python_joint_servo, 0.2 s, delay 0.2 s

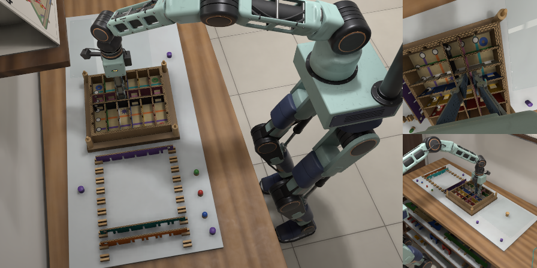R joints 2 65 -29 62 31 60 151, 645 -179 65, 0 1 -100, -5 -100 -1, 16. Torso joints 382. Base. Camera 602 793 1231, -12 -54 -83, -97 22 0
arm.servo_j([0.037, 1.142, -0.503, 1.087, 0.539, 1.040, 2.636])
arm.gripper.move(0.016)
torso.move(0.382)
base.move(0.000, 0.000, 0.000)

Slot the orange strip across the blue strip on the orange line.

arm.servo_j([0.005, 1.056, -0.509, 1.133, 0.510, 1.070, 2.590])
arm.gripper.move(0.020)
